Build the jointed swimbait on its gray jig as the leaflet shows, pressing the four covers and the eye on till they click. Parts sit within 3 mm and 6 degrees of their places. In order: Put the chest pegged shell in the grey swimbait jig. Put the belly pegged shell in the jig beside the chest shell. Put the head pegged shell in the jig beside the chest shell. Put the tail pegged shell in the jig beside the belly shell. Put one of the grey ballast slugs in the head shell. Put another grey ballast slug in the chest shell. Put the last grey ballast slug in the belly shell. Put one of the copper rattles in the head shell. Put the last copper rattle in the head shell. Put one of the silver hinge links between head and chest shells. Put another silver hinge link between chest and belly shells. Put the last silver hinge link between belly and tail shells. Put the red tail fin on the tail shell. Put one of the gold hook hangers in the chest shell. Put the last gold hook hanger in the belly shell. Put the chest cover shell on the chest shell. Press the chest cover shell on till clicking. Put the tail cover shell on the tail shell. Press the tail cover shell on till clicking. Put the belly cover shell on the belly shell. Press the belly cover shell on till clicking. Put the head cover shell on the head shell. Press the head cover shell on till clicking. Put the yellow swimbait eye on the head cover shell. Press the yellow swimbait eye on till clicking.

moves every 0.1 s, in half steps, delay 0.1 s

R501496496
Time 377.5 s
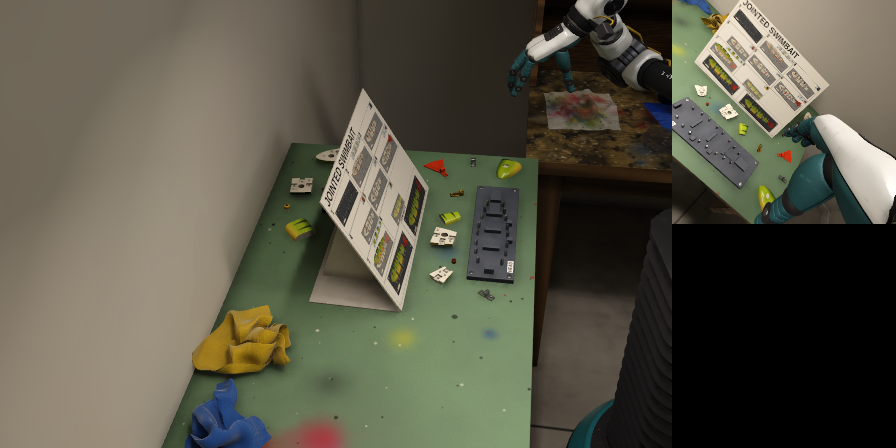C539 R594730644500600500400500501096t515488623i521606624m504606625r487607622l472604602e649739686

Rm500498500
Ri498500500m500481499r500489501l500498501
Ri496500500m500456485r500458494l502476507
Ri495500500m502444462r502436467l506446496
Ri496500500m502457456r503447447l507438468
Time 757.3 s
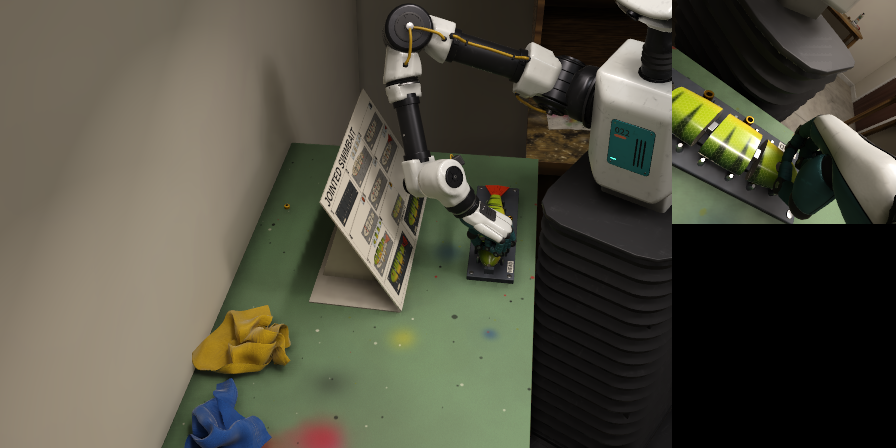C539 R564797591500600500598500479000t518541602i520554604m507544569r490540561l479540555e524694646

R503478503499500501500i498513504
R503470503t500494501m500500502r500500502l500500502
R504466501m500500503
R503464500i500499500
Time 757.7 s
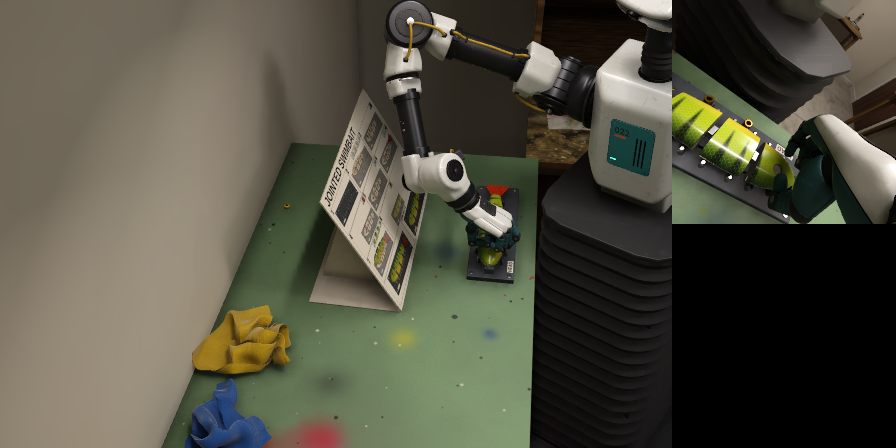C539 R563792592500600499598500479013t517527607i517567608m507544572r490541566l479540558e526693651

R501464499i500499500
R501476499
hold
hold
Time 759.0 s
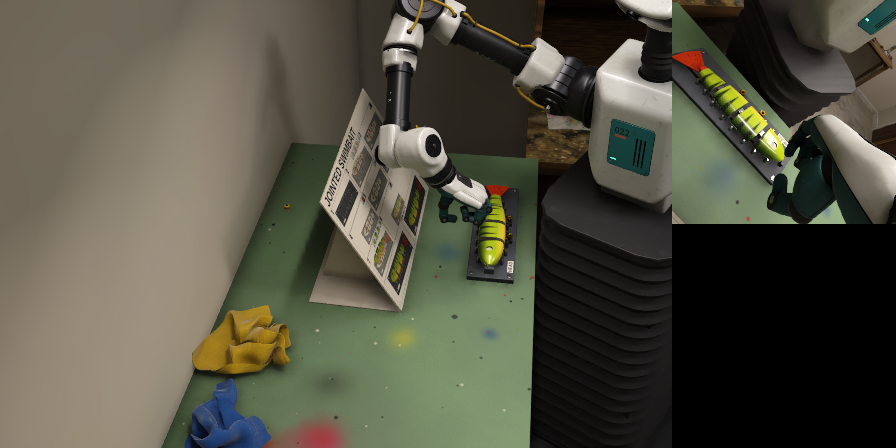C539 R544774594492600496599508513013t517527606i517566608m507544574r490540566l479540559e531682653

R420438523500452508500
R420436529500454508500
R420434532503454508500
R424432533503456508500
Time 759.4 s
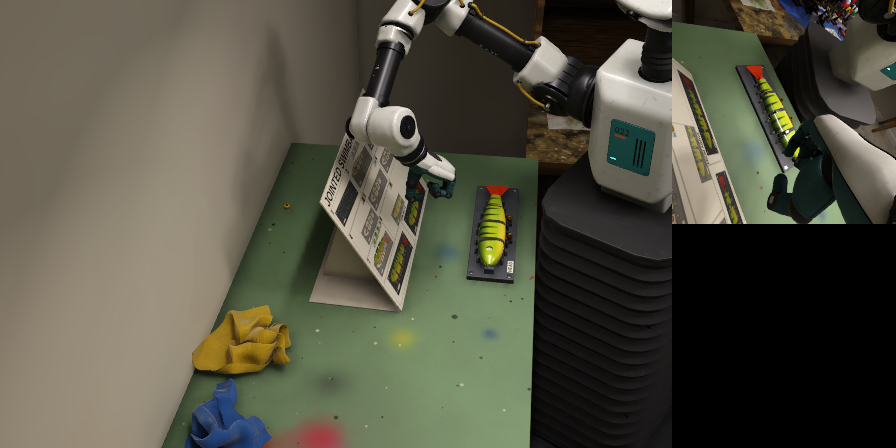C539 R526762599489599491588514545013t517527606i517566608m507544574r490540566l479540559e535677653

R426428531503458508500
R427420533504460510500
R430412533504462510500
R434412531503464511500
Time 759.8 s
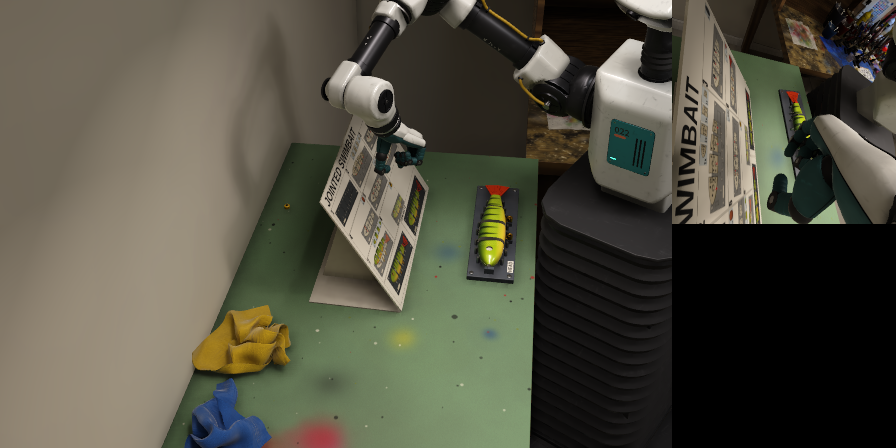C539 R510746606486598490570517569013t517527606i517566608m507544574r490540566l479540559e539671654

R437414531502466513500
R436424533502466513500
R434436534500466514500
R430460536502464513500
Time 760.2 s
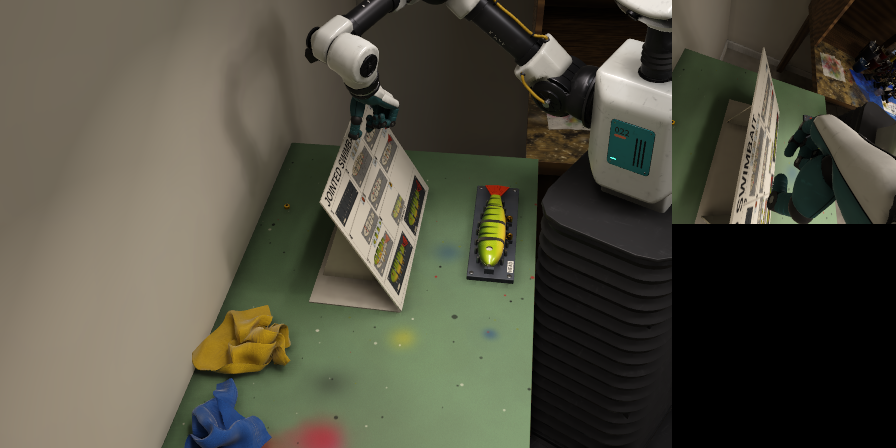C539 R496730612482597486549522584013t517527606i517566608m507544574r490540566l479540559e543668655

R426486537503462511500
R423516537504462510500
R425538539507462507500
R427558539511460505500
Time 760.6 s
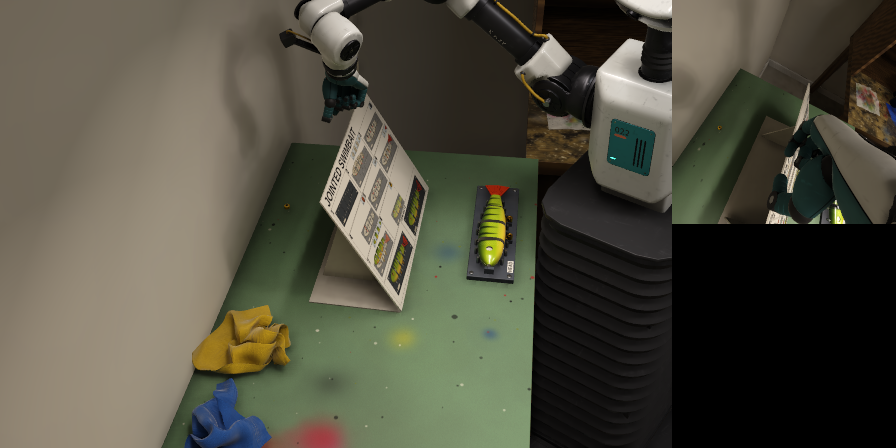C539 R480729620480596482523523595013t517527606i517566608m507544574r490540566l479540559e540672658

R433572538513462504500
R440580540513464501500
R447586541514464500500
R453590541514464500500
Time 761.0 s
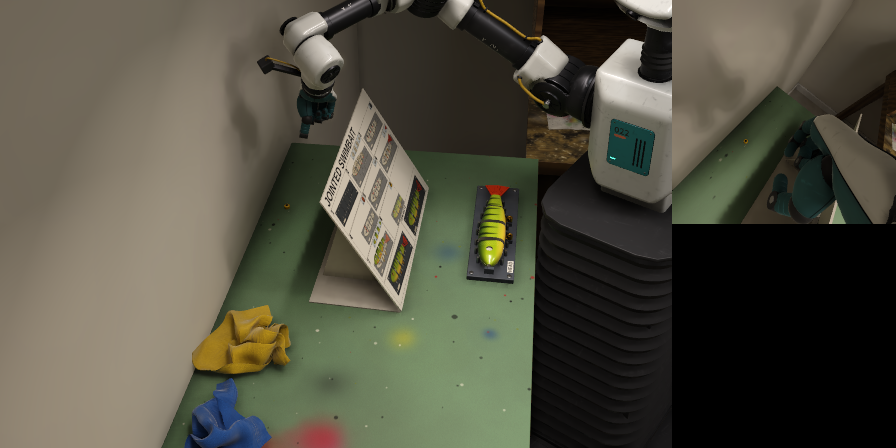C539 R466744629484598485497514599013t517527606i517566608m507544574r490540566l479540559e535681660

R459594541516464498500
R466594542517466497500
R475590540515468495500
R481590540514470494500
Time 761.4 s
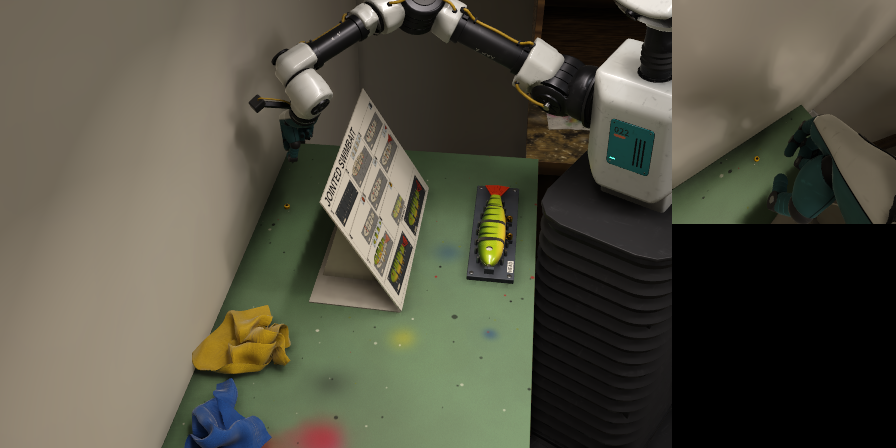C539 R457764638489599493472504596013t517527606i517566608m507544574r490540566l479540559e530691662

R485588539513472495500
R492578534511474497500
R498572531510478496500
R501564528510482496500
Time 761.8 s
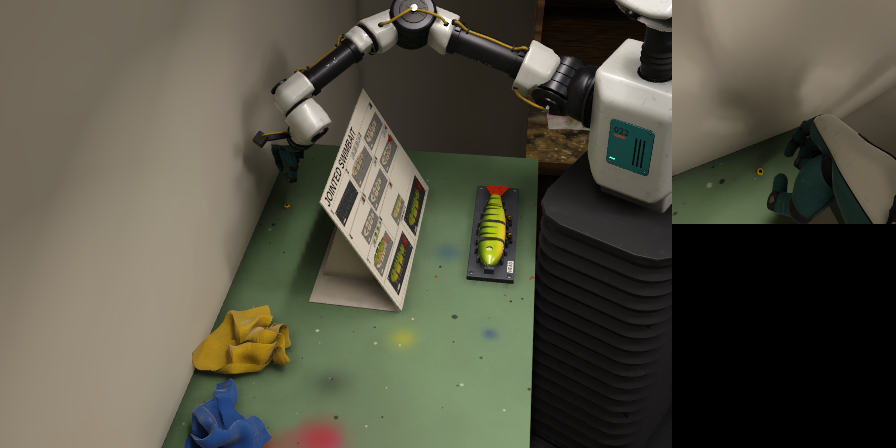C539 R454782646494600500453497588013t517527606i517566608m507544574r490540566l479540559e528699663

R502558524508486497500
R505548515504490498500
R504534510501494499500
R504516504
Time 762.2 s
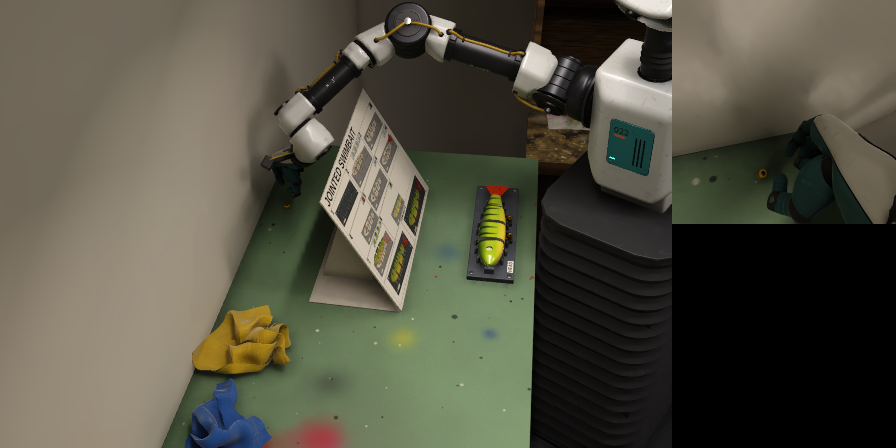C539 R454794650496600505445494583013t517527606i517566608m507544574r490540566l479540559e526702661

hold
hold
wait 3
R504494501
hold
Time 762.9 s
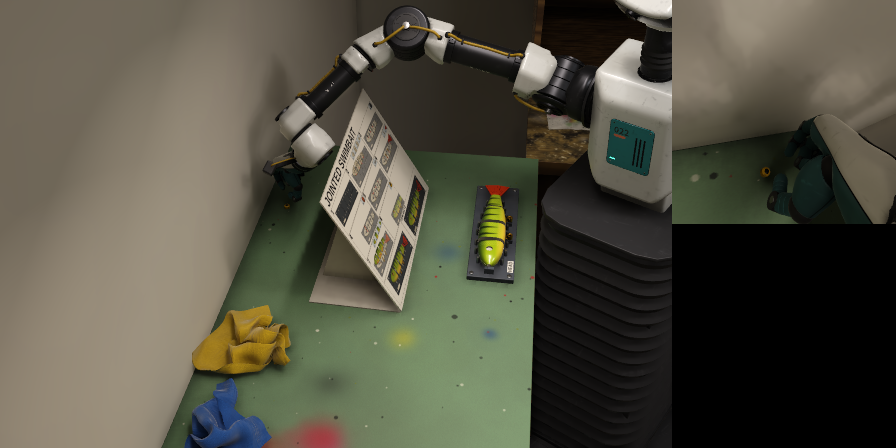C539 R454796650497600505445494583013t517527606i517566608m507544574r490540566l479540559e526703661

hold
hold
R503506500
R501518499
